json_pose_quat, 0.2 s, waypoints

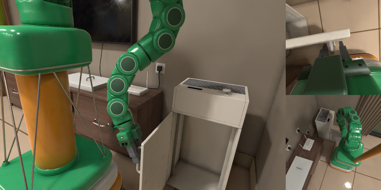R 116 -363 409, 1 -47 -88, -100 -3 0, 38. Camera -348 -628 855, 82 46 -34, 50 -86 4
{"arm": {"position": [0.116, -0.363, 0.409], "rotation": [0.170, 0.696, -0.676, 0.173], "gripper": 0.038}}

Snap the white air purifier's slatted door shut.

{"arm": {"position": [0.115, -0.363, 0.398], "rotation": [0.177, 0.694, -0.673, 0.183]}}
